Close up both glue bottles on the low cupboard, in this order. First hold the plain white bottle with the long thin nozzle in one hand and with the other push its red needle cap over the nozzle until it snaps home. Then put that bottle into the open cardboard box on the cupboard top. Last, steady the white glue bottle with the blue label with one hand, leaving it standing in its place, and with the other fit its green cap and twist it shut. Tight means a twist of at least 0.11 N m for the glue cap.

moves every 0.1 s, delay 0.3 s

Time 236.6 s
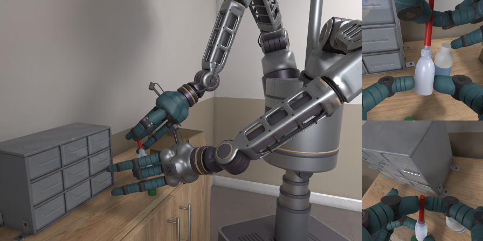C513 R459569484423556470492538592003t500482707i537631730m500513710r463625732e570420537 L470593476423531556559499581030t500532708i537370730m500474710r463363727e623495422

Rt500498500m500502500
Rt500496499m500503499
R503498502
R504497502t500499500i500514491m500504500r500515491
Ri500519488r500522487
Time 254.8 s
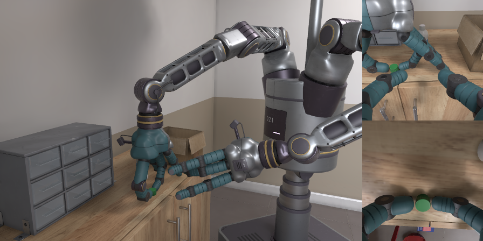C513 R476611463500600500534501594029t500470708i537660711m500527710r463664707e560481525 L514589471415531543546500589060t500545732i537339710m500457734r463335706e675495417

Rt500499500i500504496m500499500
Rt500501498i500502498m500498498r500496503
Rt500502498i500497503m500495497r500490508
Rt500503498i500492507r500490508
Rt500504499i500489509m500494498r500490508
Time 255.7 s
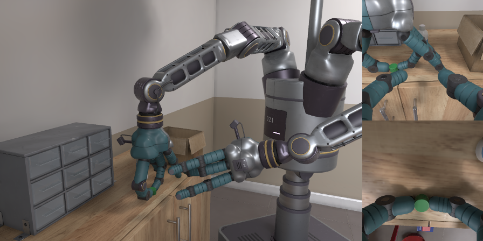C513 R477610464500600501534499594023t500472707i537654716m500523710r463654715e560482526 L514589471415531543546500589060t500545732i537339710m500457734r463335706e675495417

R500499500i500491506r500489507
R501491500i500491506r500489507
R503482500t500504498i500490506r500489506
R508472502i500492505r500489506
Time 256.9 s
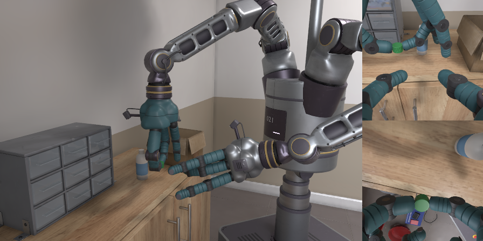C513 R483587469499600498514502599022t500472707i537631730m500523710r463625732e572455521 L514589471415531543546500589060t500545732i537339710m500457734r463335706e675495417

R502470518502482499500 L500498502
R500473517502482499500 L497498503
R498478517501482499500 L494499505
R494486515501483499500 L490499506
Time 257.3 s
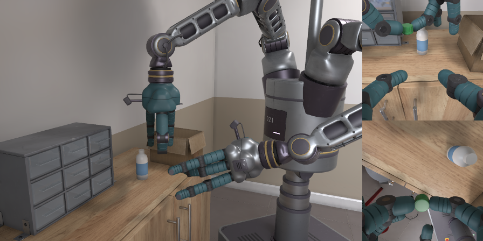C513 R484575477499600498486502599022t500472707i537626732m500523710r463624732e575441524 L514589471415531543546500589060t500545732i537339710m500457734r463335706e675495417

R492494514501483499500 L488499507
R490499512501482499500 L485500509
R489501512501483500500 L483500510
R489502511500483500500 L481500511
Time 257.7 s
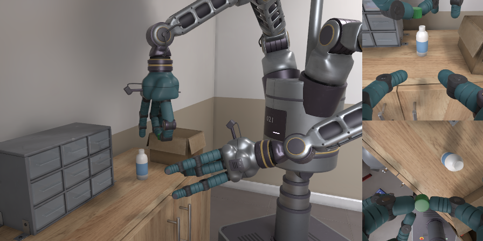C513 R483568483500600499460501592022t500472707i537625732m500523710r463624732e575432528 L510590473416531543546500589060t500545732i537339710m500457734r463335706e673497417

R489502512500483500500 L480500512
R489502512500482500500 L477501514
R489502512500482500500 L475501514
R489502511500483500500e489509503 L474501514
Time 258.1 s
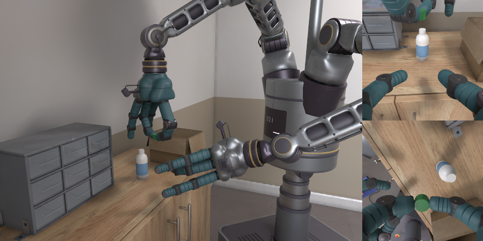C513 R478569487500600500437500577022t500472707i537625732m500523710r463624732e569431531 L503591477416531544546500589060t500545732i537339710m500457734r463335706e668501417

R489502511500483500500e492513499 L475501514
R491503511500483500500e491511501 L477500513
R490502512500483500500 L479500512
R489502512500483500500 L481500511
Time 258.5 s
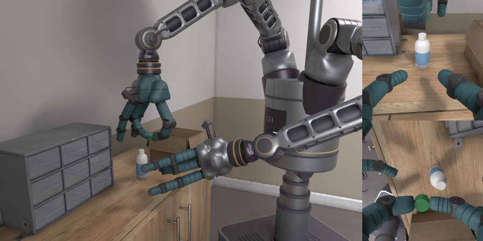C513 R473571492500600500418500558022t500472707i537625732m500523710r463624732e564432534 L491592482416531544546500589060t500545732i537339710m500457734r463335706e659507418

R489502512500484500500 L483500511
R491502510500486500500 L486500508
R492502509500487501500 L489499507
R495504506500490501500 L491499506
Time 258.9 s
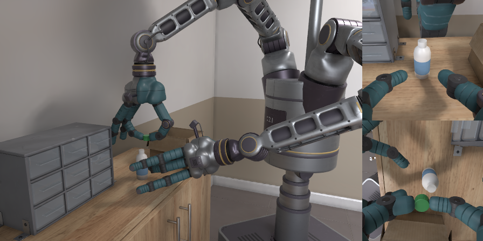C513 R468573496500600500406500534022t500472707i537625732m500523710r463624732e560433536 L482593487416531544546500589060t500545732i537339710m500457734r463335706e650512420

R498506505500495500500 L493499505
R500504502500498500500
R500500501
L501497501500500501500
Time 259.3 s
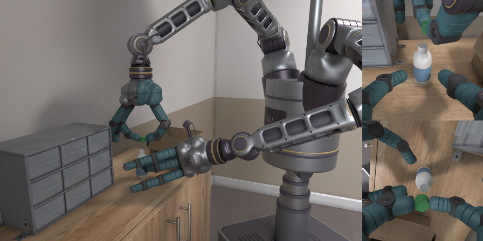C513 R465575499500600500401500516022t500472707i537625732m500523710r463624732e556434539 L477594490416531544546500589060t500545732i537339710m500457734r463335706e646515421

hold
R501498502
L499499502
L492501506
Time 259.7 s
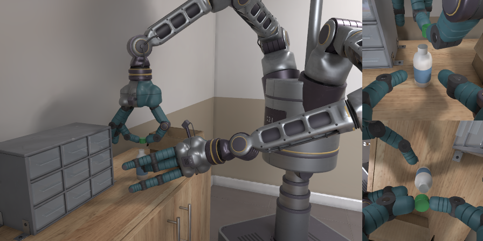C513 R465576499500600500401500516022t500472707i537625732m500523710r463624732e555435539 L477593490416531544546500589060t500545732i537339710m500457734r463335706e645516422

L486504510
L483504511
L485504508i500495495
L488502508
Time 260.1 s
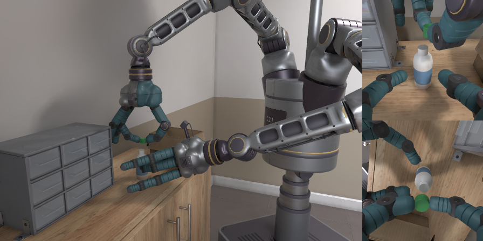C513 R465576499500600500401500516022t500472707i537625732m500523710r463624732e555435539 L474594491416531544546500589060t500545732i537339710m500457734r463335706e644517422

L491502507
L495500504
L499498502500499500500
R501498501
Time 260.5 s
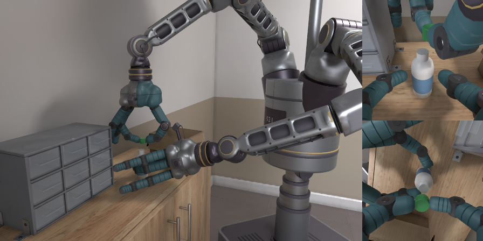C513 R465576499500600500401500516022t500472707i537625732m500523710r463624732e555435539 L468597494416531544546500589060t500545732i537339710m500457734r463335706e637520425

hold
Lt500497500i500497497m500503500
Lt500491500m500509500
Lt500488500m500512500
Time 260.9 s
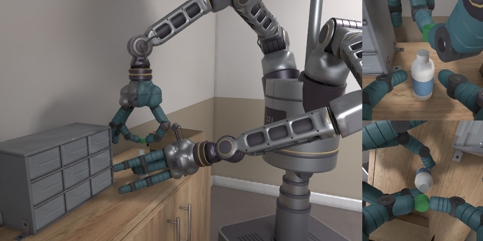C513 R465576499500600500401500516022t500472707i537625732m500523710r463624732e555435539 L467597495415531543546500589060t500545732i537339710m500457734r463335706e636522426

Lt500488500m500512500
Lt500499500m500501500
Lt500494498i500497498m500511497r500504504
Lt500485494i500502501m500525490r500509508
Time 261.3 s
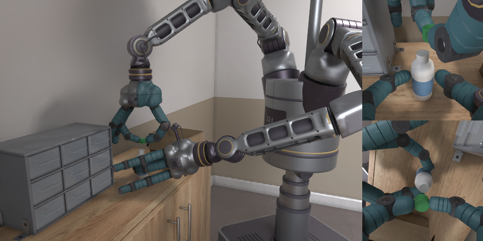C513 R465576499500600500401500516022t500472707i537625732m500523710r463624732e555435539 L467597495415531543546500589043t500537732i537341711m500466735r463335706e636522426

Lt500476491i500507506m500536485r500510508
Li500510508r500510508
L501500501t500476492i500510508m500534487r500510508
L501501501i500511508r500510507
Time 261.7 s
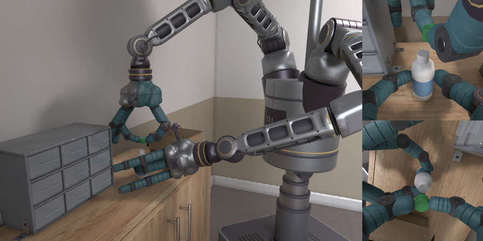C513 R465576499500600500401500516022t500472707i537625732m500523710r463624732e555435539 L467597495415531543546500589037t500535731i537341711m500470734r463341711e636522426

Li500506504r500511507
Lr500508505
Li500499499r500510506
Lr500511506
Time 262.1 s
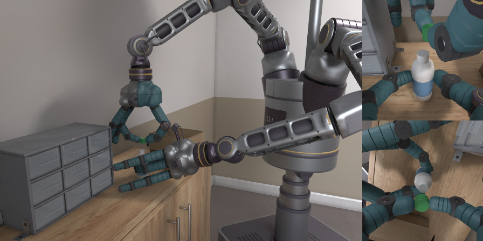C513 R465576499500600500401500516022t500472707i537625732m500523710r463624732e555435539 L467597495415530544546500589035t500533731i537357724m500470733r463354721e636522426

hold
R500500500 Lr500506503
R499502498 Lr500506503
R499503497
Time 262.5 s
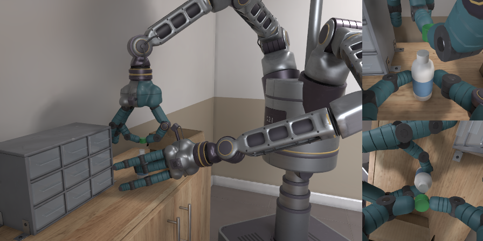C513 R465576499500600500401500516022t500472707i537625732m500523710r463624732e555435539 L467597495415530543546500589035t500533731i537363728m500470733r463366728e636522426

R499502498
R499501498499500500500 Lr500503501
R499502498
R499503498
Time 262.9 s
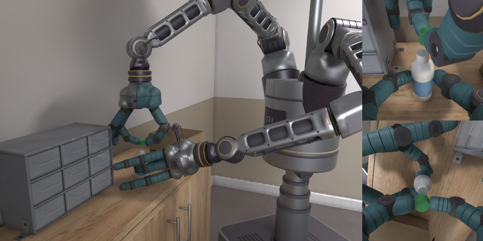C513 R464578498500600500401500516022t500472707i537625732m500523710r463624732e554437539 L467597495415530543546500589035t500533731i537364728m500470733r463372731e636522426

R499503499
R500503499
R500503500
R500504501
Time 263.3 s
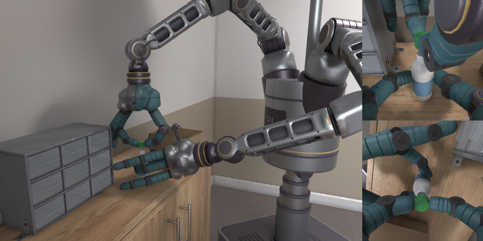C513 R464579496500600500401500516022t500472707i537625732m500523710r463624732e553439538 L467597495415530543546500589035t500533731i537364728m500470733r463375732e636522426

R500504501
R501504501
R501503501
R501504501
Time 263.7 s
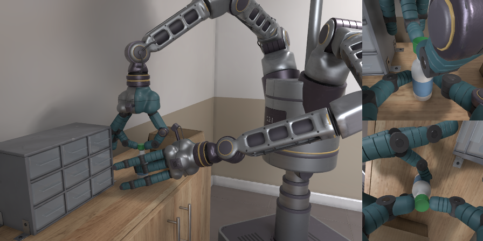C513 R463582496500600500401500516022t500472707i537625732m500523710r463624732e553441538 L467597495415530543546500589035t500533731i537364728m500470733r463375732e636522426

R501504501
R501504501
R501504502
R501504502
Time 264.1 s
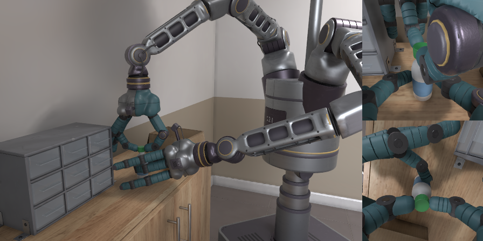C513 R463584495500600500401500516022t500472707i537625732m500523710r463624732e552442538 L467597495415530543546500589035t500533731i537364728m500470733r463375732e636522426

R501497501 L500498501
hold
hold
L501498502
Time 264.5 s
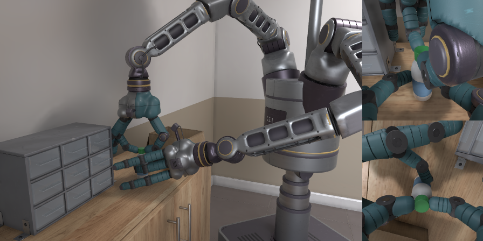C513 R464586496500600500401500516022t500472707i537625732m500522709r463624732e552443538 L467597495415530543546500589035t500533731i537364728m500470733r463375732e636522426

hold
hold
R500498501500516500500t500505499m500491496r500501500
R501498501500531500500t500507497m500488494
R501498501500537500500
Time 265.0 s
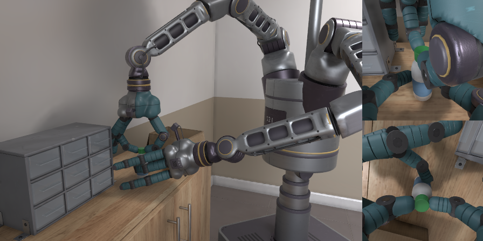C513 R464585496500600500401500516022t500472707i537625732m500523710r463624732e552443538 L467597495415531543545500589035t500533731i537364728m500470733r463375732e636522426

R502498501500537500500t500507497m500487494r500499500
R502498502500537500500
R501498501500537501500
R501498501500536501500
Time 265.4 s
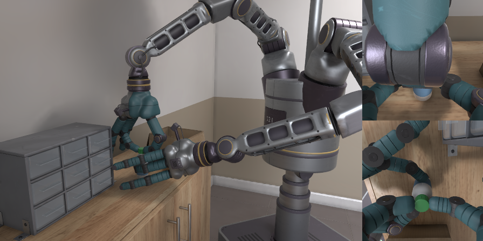C513 R464585496500600500417500556021t500473708i537625732m500522710r463626732e554444536 L467597495415531543545500589035t500533731i537364728m500470734r463375732e636522426

R502498501500534500500
R502498501500521500500
hold
hold
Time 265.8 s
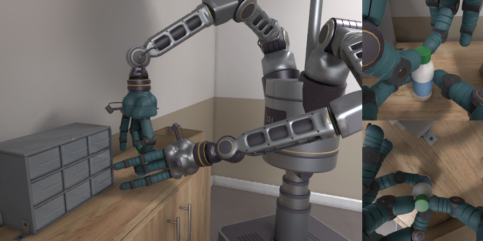C513 R464585496500600500460500592021t500473708i537625732m500522710r463624732e557447532 L467597495415531543546500589035t500533731i537364728m500470734r463375732e637522426

hold
R501498500499498500500t500504498m500494497
Rt500500499m500499500
R500499502500497500500t500499500m500501500
